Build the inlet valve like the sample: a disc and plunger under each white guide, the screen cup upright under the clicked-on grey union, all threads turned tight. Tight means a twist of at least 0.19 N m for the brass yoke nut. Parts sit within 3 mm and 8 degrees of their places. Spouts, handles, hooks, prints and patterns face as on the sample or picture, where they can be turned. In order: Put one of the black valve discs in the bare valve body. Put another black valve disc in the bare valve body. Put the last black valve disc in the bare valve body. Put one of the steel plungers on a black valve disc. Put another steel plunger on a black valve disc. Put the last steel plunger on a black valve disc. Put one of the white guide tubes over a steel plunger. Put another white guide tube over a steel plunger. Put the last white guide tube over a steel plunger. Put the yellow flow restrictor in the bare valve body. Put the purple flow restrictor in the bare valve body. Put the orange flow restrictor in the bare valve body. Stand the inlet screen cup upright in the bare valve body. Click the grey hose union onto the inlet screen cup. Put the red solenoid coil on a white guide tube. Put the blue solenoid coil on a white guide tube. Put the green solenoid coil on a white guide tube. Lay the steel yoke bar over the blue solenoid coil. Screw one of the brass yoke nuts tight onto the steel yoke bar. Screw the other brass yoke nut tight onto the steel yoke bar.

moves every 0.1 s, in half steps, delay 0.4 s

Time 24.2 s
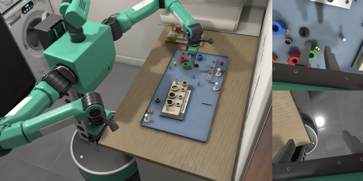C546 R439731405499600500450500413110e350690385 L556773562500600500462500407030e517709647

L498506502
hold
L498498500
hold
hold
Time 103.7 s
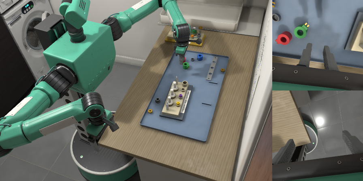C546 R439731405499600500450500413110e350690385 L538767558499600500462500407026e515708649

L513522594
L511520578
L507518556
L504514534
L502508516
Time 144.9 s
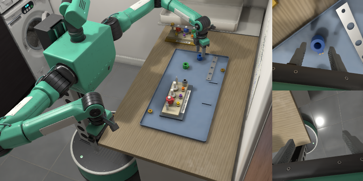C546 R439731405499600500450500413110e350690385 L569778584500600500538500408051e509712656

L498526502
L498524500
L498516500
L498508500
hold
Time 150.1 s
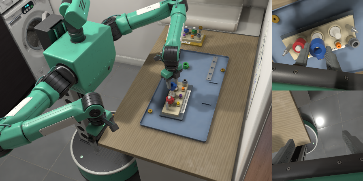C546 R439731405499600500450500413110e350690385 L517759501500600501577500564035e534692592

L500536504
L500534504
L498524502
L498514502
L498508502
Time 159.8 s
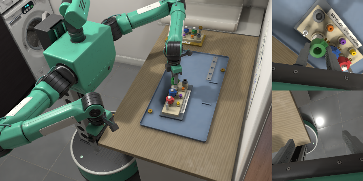C546 R439731405499600500450500413110e350690385 L522764514500600499524499403035e534698607

L498508502
hold
hold
hold
L500498502500500500510
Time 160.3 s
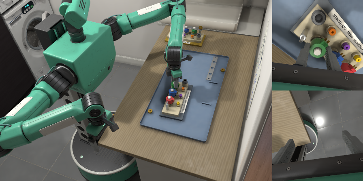C546 R439731405499600500450500413110e350690385 L522771514500600499524499403035e534701606

L500498502500500500508
hold
hold
L498492502
L498478502
L498460504
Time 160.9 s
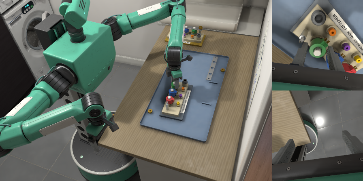C546 R439731405499600500450500413110e350690385 L522771514500600499524499403043e534701606

L500442504
L510444510
L530466524500496500500
L550490539500488500500
L565510553500478500500e487508550
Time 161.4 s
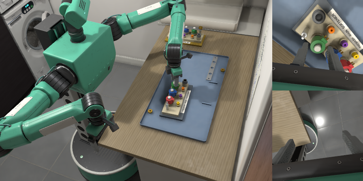C546 R439731405499600500450500413110e350690385 L522765514500600499524499403043e534699607

L575522559500468500500
L575522559500464500500
L573524557500462500500
L573524557500462500500
L573522557502462500500
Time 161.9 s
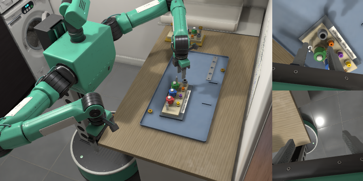C546 R439731405499600500450500413110e350690385 L534761523500600499536499407043e531698615

L571522557502462500500e492510522
L573522555500462498500e492506520
L573522555500462498500
L573522557500464500500
L573522557500464500500
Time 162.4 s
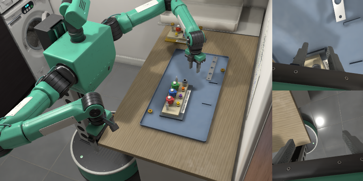C546 R439731405499600500450500413110e350690385 L554768538499600500566500425043e528703627

L569526553500466498500
L563530549502472498500
L550528537502482498500
L530524522500492498500
L512518510
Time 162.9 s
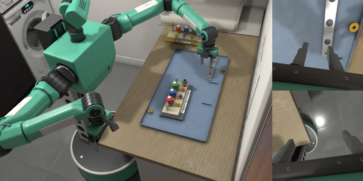C546 R439731405499600500450500413110e350690385 L574774553499600500587501451043e526706632

L502512504
L500504502500500500500
hold
L498498500
hold
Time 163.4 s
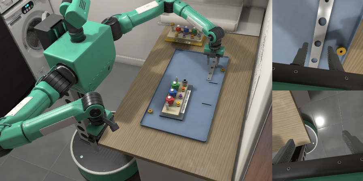C546 R439731405499600500450500413110e350690385 L583781560500600500592500461043e526710632

hold
hold
hold
L498498498
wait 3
L498508502
L498518502
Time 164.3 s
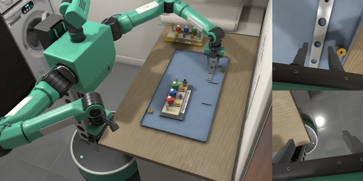C546 R439731405499600500450500413110e350690385 L583782560500600501592500461043e526710632

L498524500e504504492
L498524500e504504492
L498518500e504504492
L498510502
hold
hold
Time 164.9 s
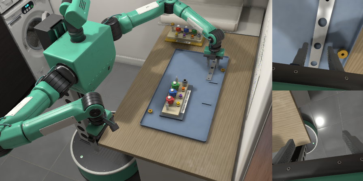C546 R439731405499600500450500413110e350690385 L583785560500600500592500461043e526711632

L498498500500500500460
L498498500500500500460
L498498500500500500467
hold
hold
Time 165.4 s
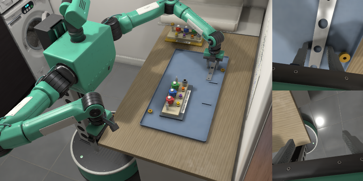C546 R439731405499600500450500413110e350690385 L583788560500600501592500461043e527711631

hold
L496484500
L492466496
L480442484
L462428470
L443430451
L427442439e506476482
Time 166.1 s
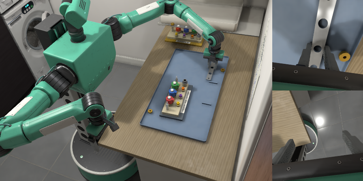C546 R439731405499600500450500413110e350690385 L583787559500600501592500462028e527711631

L419456431500498500500e508474476
L417468429e512476466
L415474427
L415476427500498500500
L415476427
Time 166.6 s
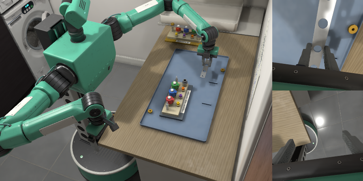C546 R439731405499600500450500414110e350690385 L570771548500600501592500462028e526706631

L413474427
L415474429500498502500e517480438
L415476429e515476432
L417476429e513476428
L417476429e511478424
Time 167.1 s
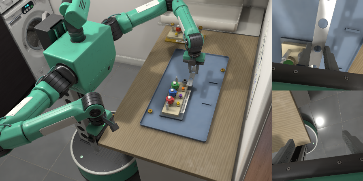C546 R439731405499600500450500413110e350690385 L548765528501600501593500463028e530700621

L423482435498498500500e507480426
L433492445
L454502463
L476510482500500500500
L490510494
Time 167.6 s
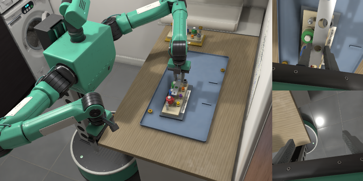C546 R439731405499600500450500413110e350690385 L525759508500600501593500465028e534694603

L496506500
hold
hold
L500498504
hold
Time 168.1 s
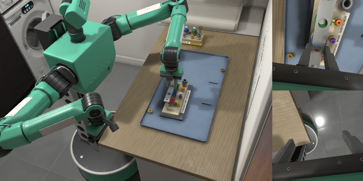C546 R439731405499600500450500413110e350690385 L517761500500600500594500465028e534693592

hold
hold
hold
L500498504
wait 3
L498502502
L498510502
L498516504
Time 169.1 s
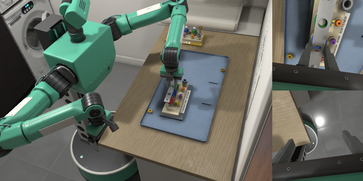C546 R439731405499600500450500413110e350690385 L517761501500600500594500465028e535693592

L500516504
L500516502
L500516502
L498512502
L498506502
hold
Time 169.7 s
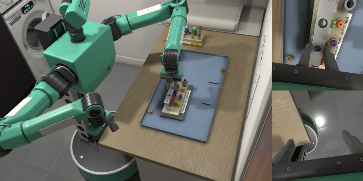C546 R439731405499600500450500413110e350690385 L517765501500600500594500465028e535695592

hold
hold
L500498502500500500510
L500498502500500500507
hold
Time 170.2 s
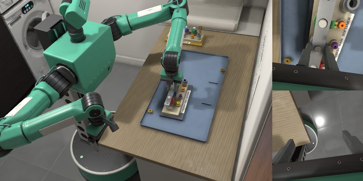C546 R439731405499600500450500413110e350690385 L517768501500600500594500465028e535697591

hold
L496492502
L494480500
L482468494500494500500
L460464482500478500500
L444472471500460500505e495470458
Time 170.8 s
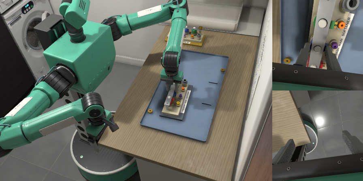C546 R439731405499600500450500413110e350690385 L517768501500600501594500465035e535697591

L440486467500442500500e493472448
L440502467500432500500e493480446
L442510471500428500500
L442514471500428500500
L444520471500428500500
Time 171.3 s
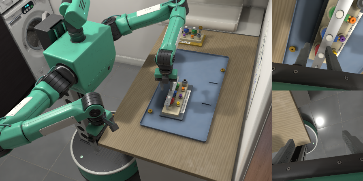C546 R439731405499600500450500413110e350690385 L508761496500600500599500486040e534692586

L448530473498428500500
L454540477500428500500
L462550482500430500500
L472556488500434500500
L482552494498450500500e494514468
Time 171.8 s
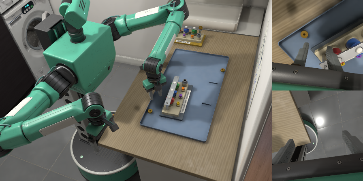C546 R439731405499600500450500413110e350690385 L493765487500600501587500549040e532688571

L492540498498472500500e498516480
L496526500e500514488
L500514502500498500500e500510494
L500506502e500506496
hold
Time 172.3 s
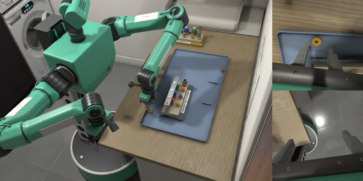C546 R439731405499600500450500413110e350690385 L485779483500600500548500588040e530691559

hold
hold
hold
L498506502
L496516502
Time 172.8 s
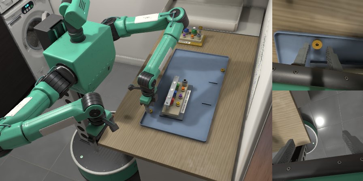C546 R439731405499600500450500413110e350690385 L485782483500600501546500589040e530693557

L498522502
L500520502
L500514502
L498508502
hold
hold
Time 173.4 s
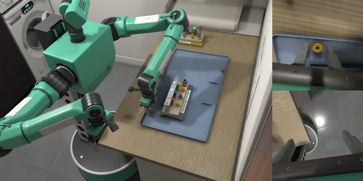C546 R439731405499600500450500413110e350690385 L485785482500600501546500589040e530695556

L500498502500498500460
hold
hold
hold
hold
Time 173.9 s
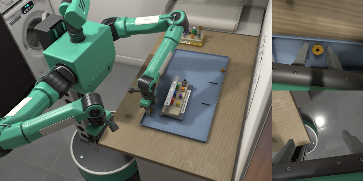C546 R439731405499600500450500413110e350690385 L484787482500600501546500589040e530696556

hold
L500484504
L502468502
L506446502500496500500
L510430500500486500500
L514430500500464500500
L520442498500444498500
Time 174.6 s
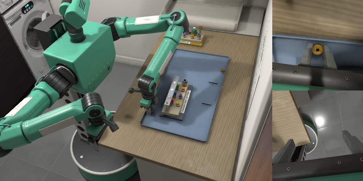C546 R439731405499600500450500413110e350690385 L485786482500600501545499589023e530695556

L524454496500432498500
L528460496500430500500e492468512
L532464496500430500500
L536466496500432500500
L540470494500432500500
